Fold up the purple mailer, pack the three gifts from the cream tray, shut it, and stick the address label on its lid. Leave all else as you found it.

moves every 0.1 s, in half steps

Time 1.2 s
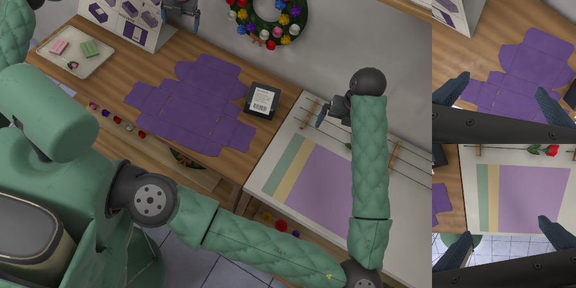C559 R616728403500600500596500474110e609727289 L491740517500600500596500474110e366702503

R497496497 L497496497
B496499498
R498496500 B487497493
L499496496 B475494487
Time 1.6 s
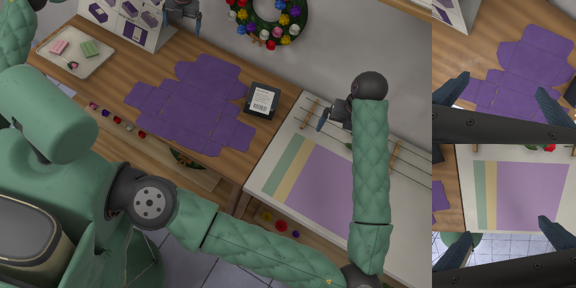C559 R617728397500600499596500472110e608727285 L493740513500600499596500472110e367702501

B464491482
B453488476
B446487472
B440486469
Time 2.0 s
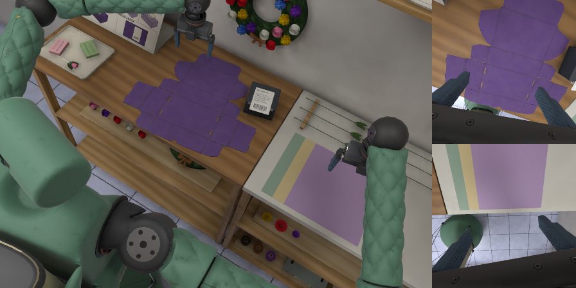C559 R621728359500600500594500465110e603727252 L505739484500600500594500465110e378702484

B438485468
L495502505 B437485467
B441486469
B448488473
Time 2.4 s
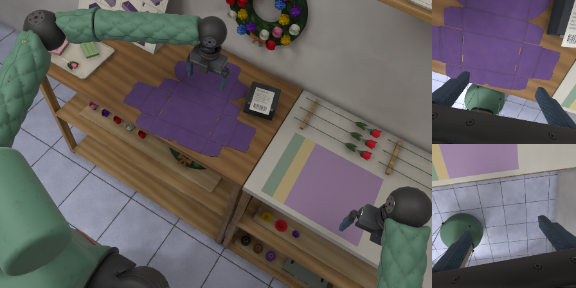C559 R620728314500600500590500457110e594727209 L517739449500600500590500457110e391702461

B457490477
B467492482
B480495489
hold
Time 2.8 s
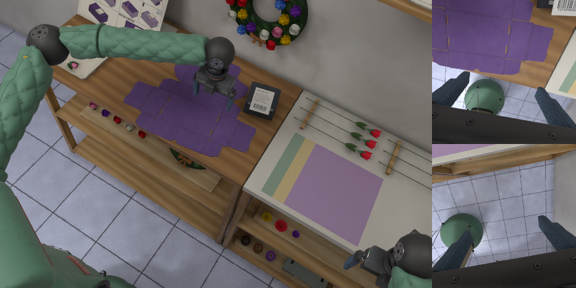C559 R619728294500600500588500453110e587726186 L522739433500600500588500453110e397703447

hold
hold
hold
hold
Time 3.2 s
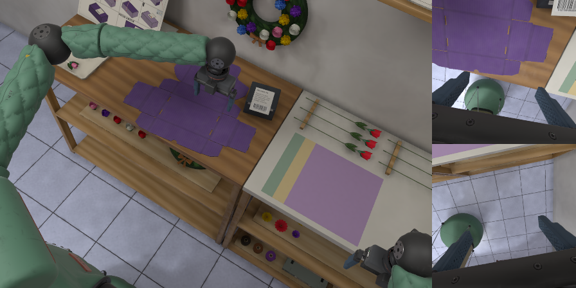C559 R619728294500600500588500453110e586726185 L522740434500600500588500453110e397702447

hold
hold
hold
hold
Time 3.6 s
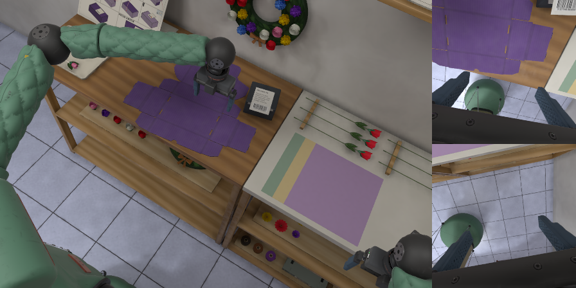C559 R619728294500600500588500453110e586727185 L522740433500600500588500453110e397702447

R496496499
R497496497
R497492497 L497492497
R498484500e504484507 L496486499e513494497
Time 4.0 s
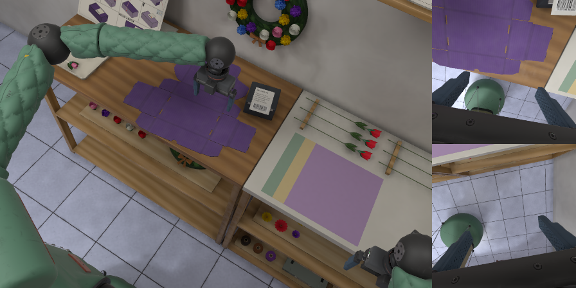C559 R619727294500600500588500453110e586727185 L522739433500600500588500453110e397702447

R498474501e504472507 L498474500e513482497
R496464501e504464507 L498462500e513472497
R496454499e506462510 L496454499e513468497
R497452497e506460510 L496454499e513466497
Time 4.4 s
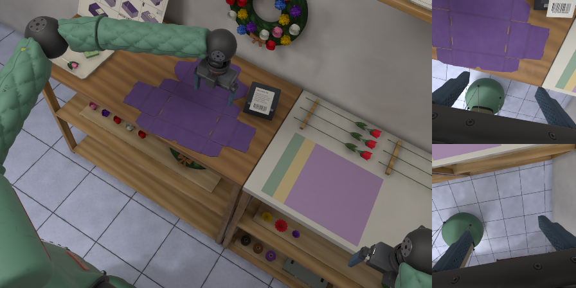C559 R619719294500600500588500453110e586720185 L522731433500600500588500453110e397696447

R497458497e504460507 L496458499e513468497
R496462499e504462507 L498462500e515472498
R498460500e506462508 L498462500e515470498
R498460500e504460507 L498462500e513468497
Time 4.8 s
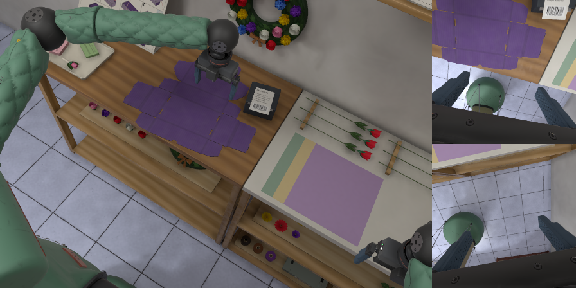C559 R619711294500600500588500453110e586713186 L522723434500600500588500453110e397688447

R496468499e503466505 L496468499e513474499
R496460499e504460507 L496460499e513470499
R496450499e504450507 L497452497e513460497
R496458499e505456505 L497458497e513466497
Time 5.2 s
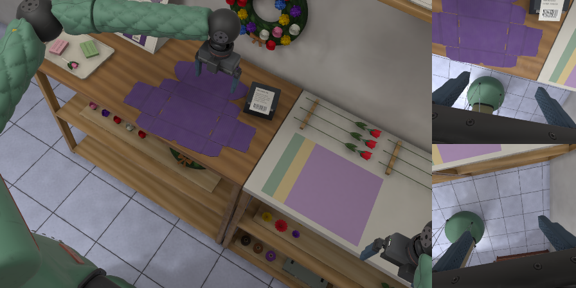C559 R619703294500600500588500453110e586704185 L522715433500600500588500453110e397679447

R496464499e504464507 L496464499e515472498
R498458500e504460507 L498460500e515468498
R498452500e504454507 L498454500e515462498
R496454499e505452505 L496454499e513462497
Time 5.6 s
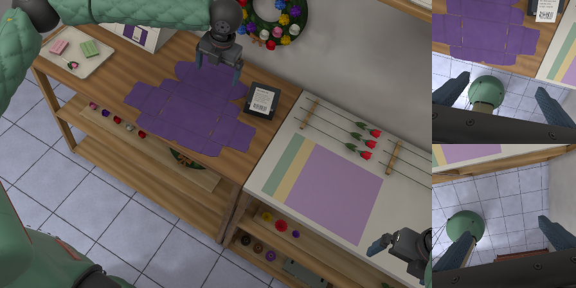C559 R619695294500600500588500453110e586696186 L522707433500600500588500453110e397671447

R494460499e505458505 L494460499e513468497
R496466499e504464507 L496466499e515474498
R496462499e504462507 L498462500e515470498
R498458500e504458507 L498458500e515466498
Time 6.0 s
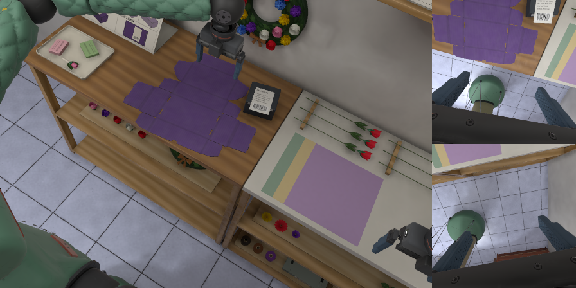C559 R619687294500600500588500453110e586689185 L522699434500600500588500453110e397664447

R497456497e504454507 L497456497e515464498
R497456497e504454507 L495458497e515464498
R496462499e503454505 L496462499e513466497
R496472499e503462505 L496472501e515476498
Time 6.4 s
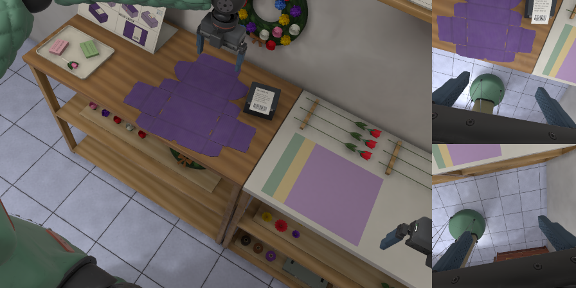C559 R619679294500600500588500453110e586680185 L522691433500600500588500453110e397655447

R496484499e504478507 Le515488498
L498494500
hold
hold
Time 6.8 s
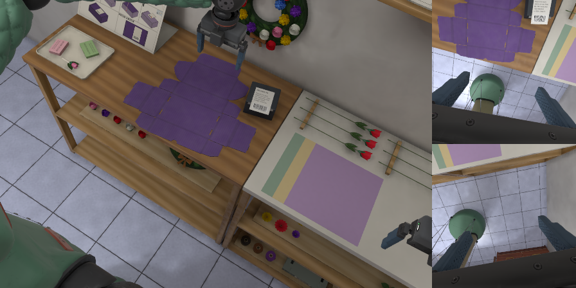C559 R619679294500600500588500453110e586678185 L522690434500600500588500453110e397653447

hold
R492498500504502501495 L494498499500496500493
R479522509519514507500e489520487 L489518501495480497500
R466548520538524513489e470544464 L484538506489462493485
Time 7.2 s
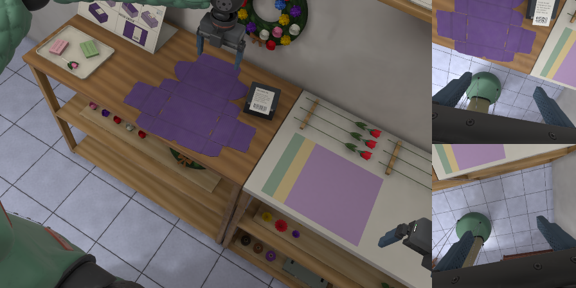C559 R617682296497600509585507447099e584680183 L521693434501600497592498462095e396654448

R459562525549530518500e452554443 L481550510486452490500
R458564527551534521495 L482552508486450490493
R461562525551534521500 L484552508485450492500
R462560528553534519494 L485550511485448492493
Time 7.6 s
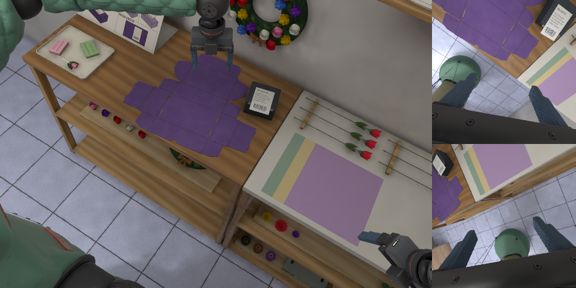C559 R609697302490589545567540438088e572693169 L518705436510599489599490499081e387664450

R463560526553534519500 L485552511485450492500
R463562524552534521495e420572447 L485552511486450490492
R463558524551532519500e418572455 L485548511488450491500
R460558527551532519495e417576461 L483552512485448492493
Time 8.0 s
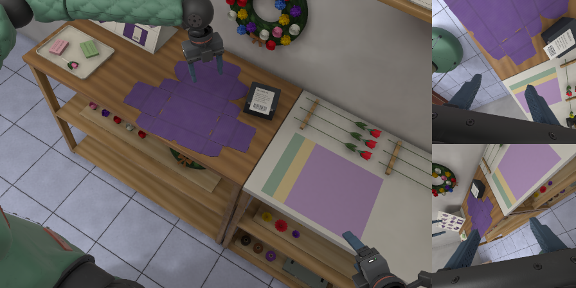C559 R601710307494564576545570444078e554709157 L515716439521597485592486537066e378674452

R450554535545526517500 L483550512485450492500
R439554545537520517495 L485552513485450492493
R424546559526510513500e484532504 L486546513485450492500e471534499
R410546571516502510496e514508512 L485548511484452496496
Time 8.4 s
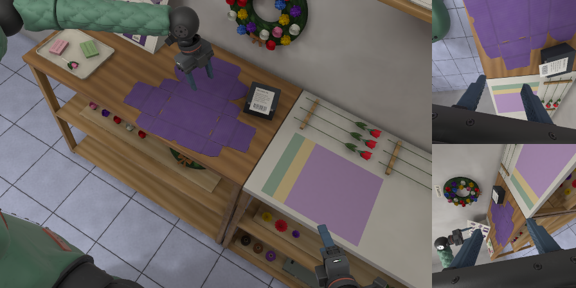C559 R588721319498544590530586459069e542721154 L512728442532594484571488570055e369682452

R403544577512498509500e535498523 L483548510477456502500
R400544578512498509495e548494532 L482548508471458509495
R400542578510496509500 L482544506468460513500
R400542578510496509496 L483542504466462512496
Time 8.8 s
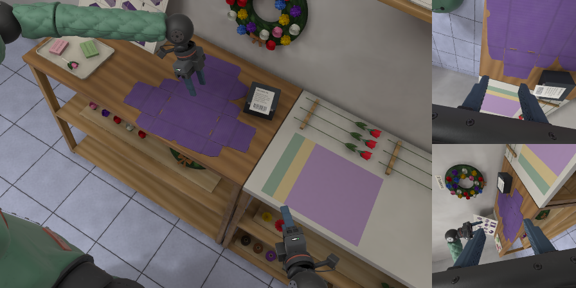C559 R567732336494536593525591467060e550721159 L509738443531591474546510589046e366689451

R403540577510496509500e565512561 L482542506466462512500
R409536570510496509495e566510566 L484538506470466511495
R416534564509498506500e557522568 L484532504473468510500
R424532559507498506500e542544570 L487530503475470508500
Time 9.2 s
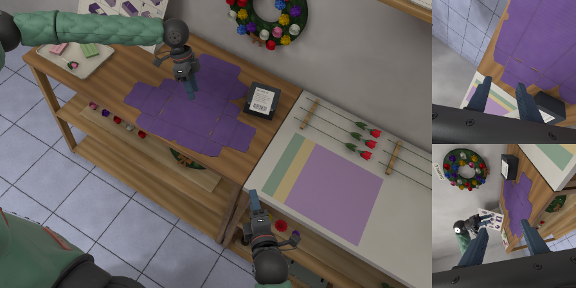C559 R549740351490529595520594474055e560726171 L506747445532587462521533592041e363696450

R426528556507496506496e528560571 L489528503475472508496
R429530555507496506500e513574571 L489528503477474509500
R434528552507498506500e493590568 L489526501477476509500e503482503
R434528552507498506495 L489526501477476509495e507416514
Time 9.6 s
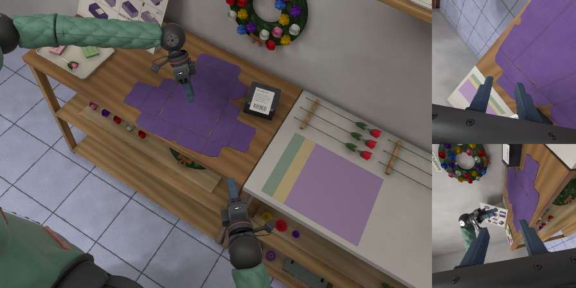C559 R534747363488523597516597479046e560743184 L505754445534582453500549587032e361698450

R425532560508498508500 L486528505475470508500e518382517
R412538571508496508496 L486532507470464511495e528388511
R403540577510496509500 L485538511468462513500
R399544582510496509495 L487542511466460512497
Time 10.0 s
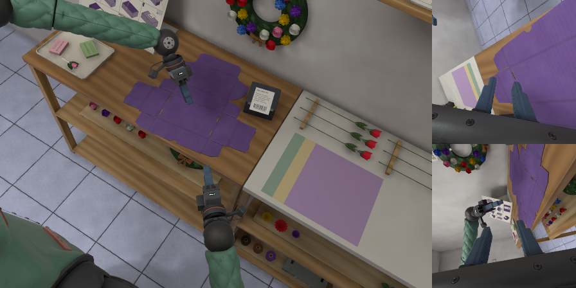C559 R516755379484515598510599487037e546770201 L502762447541573446474566570024e364676452

R400544580510496509500 L492542508468464513500
R402542579510496509496 L500540508472468512500
R403544577510496509500 L505544503482478508500e546496499
R403544575510498509497 L510544502
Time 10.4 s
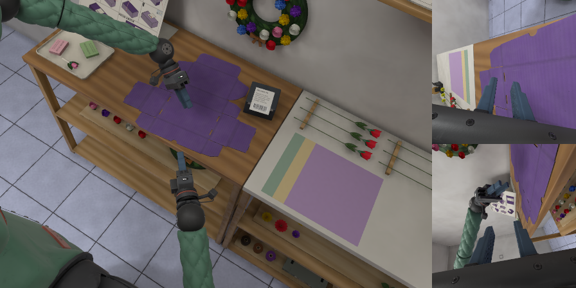C559 R495765396481506598504600495030e525790219 L503772449547567443457574551024e370670452

R414552573508498508500 L516544504
R424566574507498506500 L520550503
R450584568505498503500 L524548502e532568496
R473602561e499518562 L526548502e528576495
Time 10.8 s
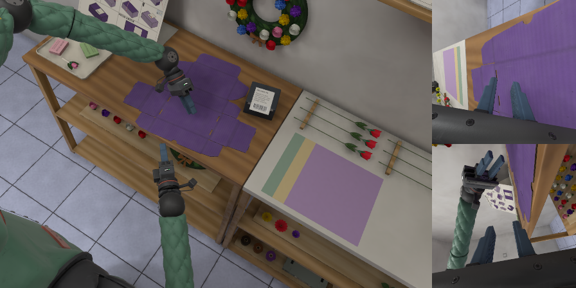C559 R481781412480500598500600500030e511799233 L507783450547567443457574551024e376678452

R490580541 L518534500e524556494
R498532516 Le517526496
L499498496
hold
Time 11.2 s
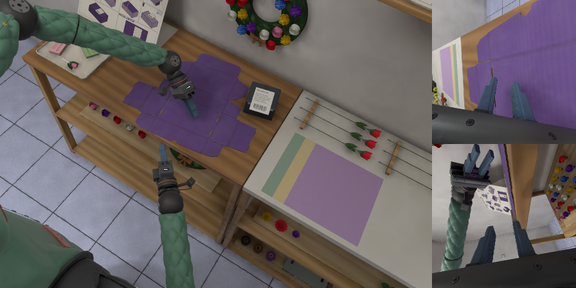C559 R480788416480500598500600500030e511800238 L509786450547567443457574551024e378684451

hold
L500498500
hold
R502496499
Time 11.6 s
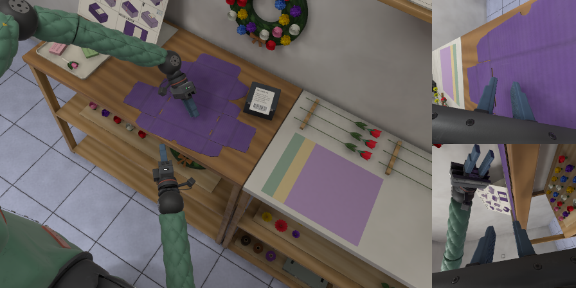C559 R481789416480500598500600500030e512800238 L509786450547567443457574551024e378684451

R501496496
hold
hold
hold
hold
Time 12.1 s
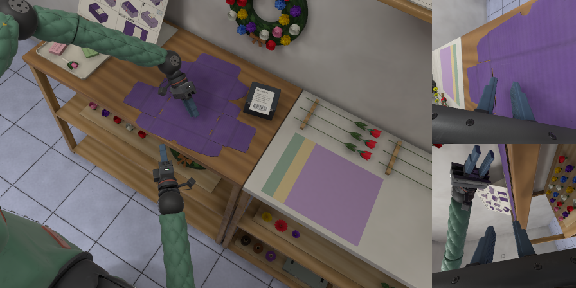C559 R481788416480500598500600500030e512800238 L509786450547567443457574551024e378684451

L500502498
L500508498
L500510498
L502508499500498500500
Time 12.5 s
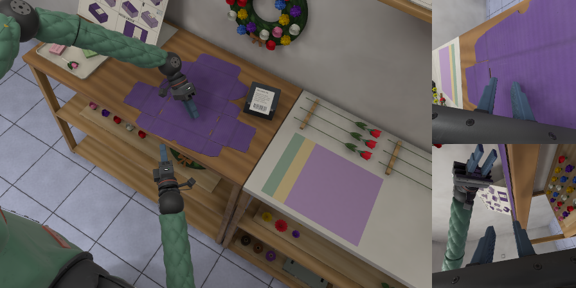C559 R481788416480500598500600500030e512800238 L509788450547567443457574551024e379686451

L502508499
L500508498
L498508500
L499508498
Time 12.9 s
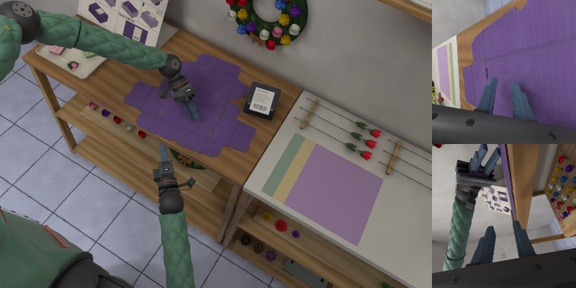C559 R481788416480500598500600500030e512800238 L509790451548567443457574551024e379687451

L500510498
L499496498
hold
hold
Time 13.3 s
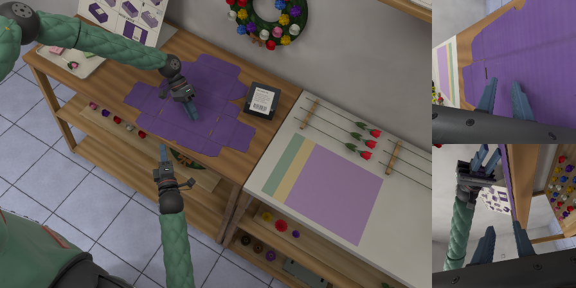C559 R481788416480500598500600500030e512800238 L509791451548567443457574551024e379688451

hold
hold
hold
R500502498 L503500497
R500508498 L499502494500502498500
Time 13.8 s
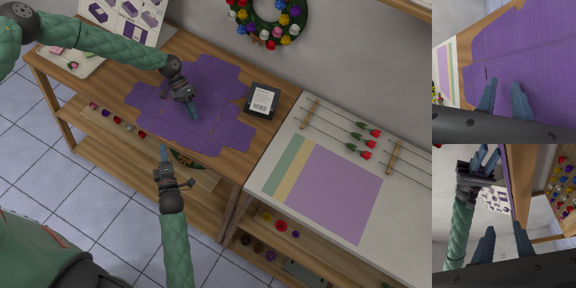C559 R481789416480500598500600500030e512800237 L510791451548567443457574551024e379688451

R500510500 L481502487500506498500
R500510500500500500497 L460502480500510500500
R500510500 L447502474500512502500
R500510498 L445502472500512502500
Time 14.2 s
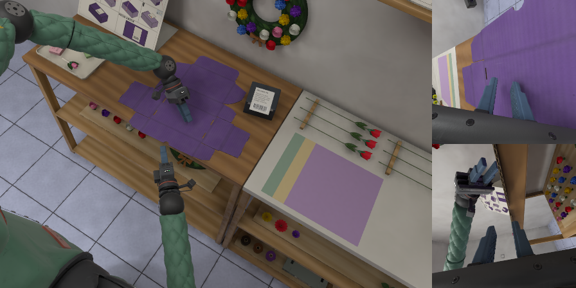C559 R481792416480500598500600500027e512800238 L502791447544567440461574554023e374688451

R500510498 L445502474500512500500e477498501
R500510500 L449498475500510500500e479496501
R500510500 L466482481500506502500e481490502
R499510498 L484466488e491488502
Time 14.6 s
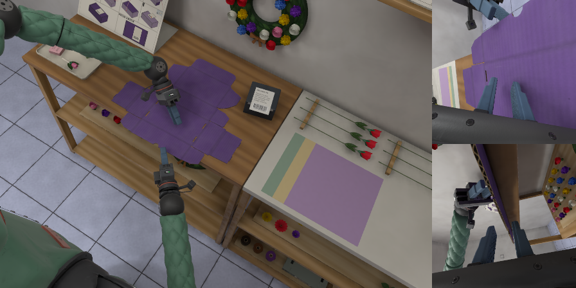C559 R481795416480500598500600500027e513799238 L493789443541567438464575556024e367685452

R500504498 L498468493500502500500
R500498498
hold
hold
hold
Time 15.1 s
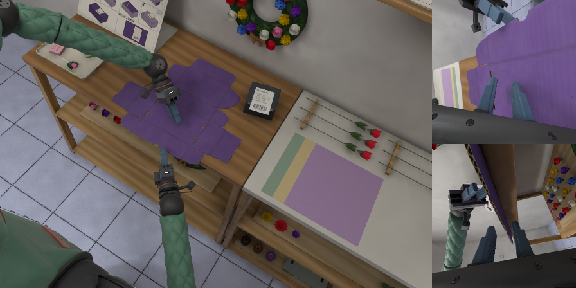C559 R481795416480500598500600500027e513799238 L493786443541567437464575556024e366683452

hold
L499494496
R499498496
L501494496
R499498498
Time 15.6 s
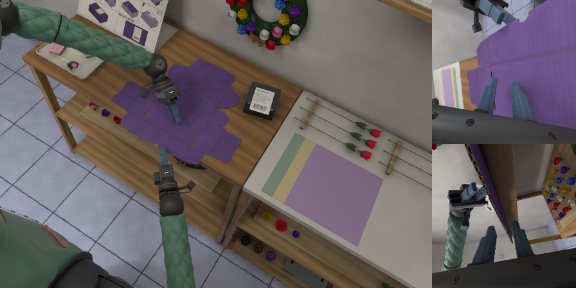C559 R481795416480500598500600500027e513799237 L493786442541567437464575556024e366682452

hold
hold
R504496509500498500497 L470486540
R505496520500498500495 L441476582e467496498
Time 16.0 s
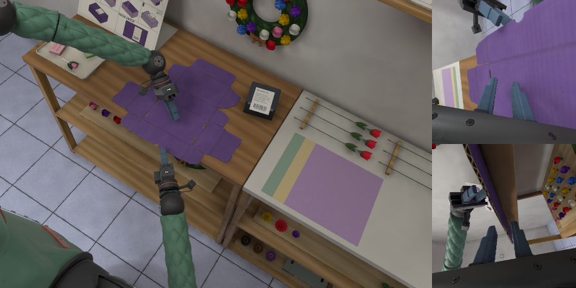C559 R481795417479500598500600500022e514799238 L489784448541567438464574556024e364682452

R506496526e525500539 L424470607502498500500
R504498524502498500478e522504536 L428472600
R507500514e516504527 L428472602
Re508496516 L433468597498498500506
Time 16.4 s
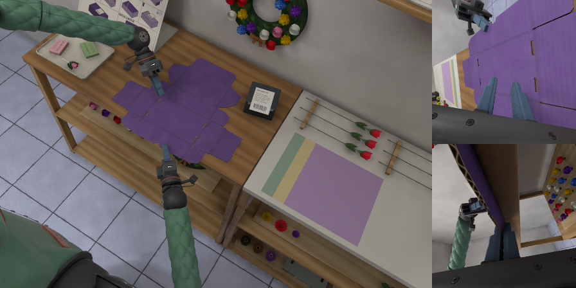C559 R482795422478500598500600500003e517799244 L474778471541567438464574556024e355680451

R500496498500500500500 L440474578489498493500
R499492496 L451478556479498485511e482572491
R491472487502500499500 L464482538466498477500e487612485
R482450479505502497500 L469486527458496471510e495630478
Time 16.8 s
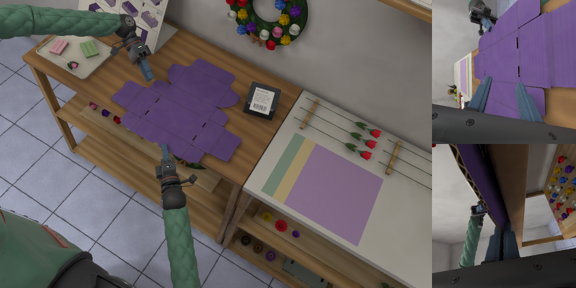C559 R481792420478500598501600500003e516799243 L464775483549549428473587541049e348691450

R478440474507502498500 L475486519454496468500e511628474
R478436472507502498500 L473484518454496468510e522628470
R480438472507502496500 L475484519454498468500e537622466
R480440472507502496500 L475486517456498469500e547610468
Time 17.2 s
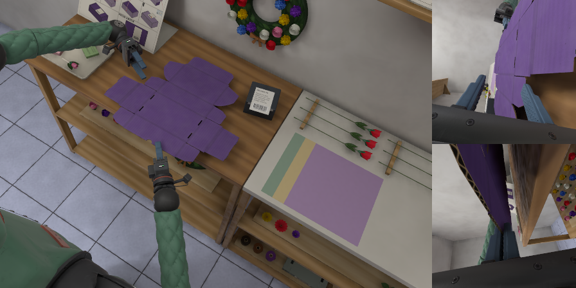C559 R476779415480497598503600504003e508801238 L458772488558511419494599509060e348715444

R478438474509502496500 L485490509470498478500e543572478
R480442474
R488460483506500499500
L503496495
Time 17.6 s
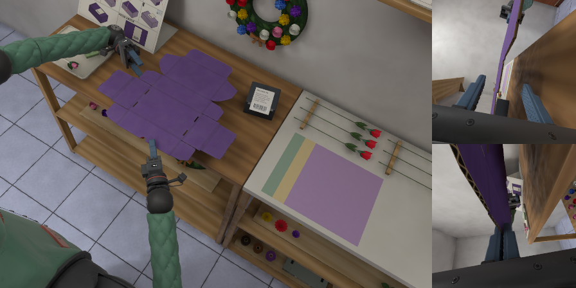C559 R473770411480493598505600508003e502802236 L456771489559500419500600500060e350723441

hold
hold
hold
hold
L501494496
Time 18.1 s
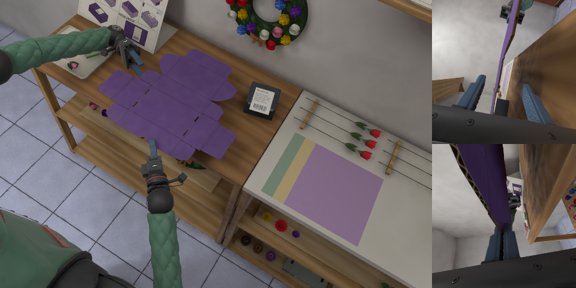C559 R473770411480493598505600508003e502802236 L456771489559500419500600500060e350723441

hold
L501494496
R501496496502500499500
L501496496
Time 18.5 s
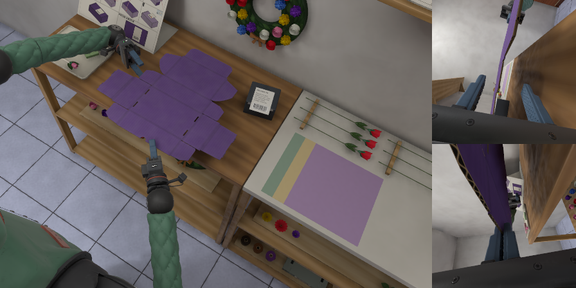C559 R473770411480493598505600508003e502802236 L456771489559500419500600500060e350723441

hold
R500498498 L518496486500500500489e522518495
L549494467e529542484
L571494456500500500478e537548482
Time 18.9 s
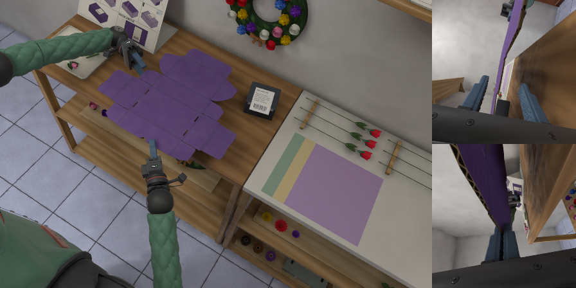C559 R473770411480493598505600508003e502802236 L461771486559500419500600500049e351727440

L571492454e540532489
L563492460500500502492
L554494466
L537496474500500500470
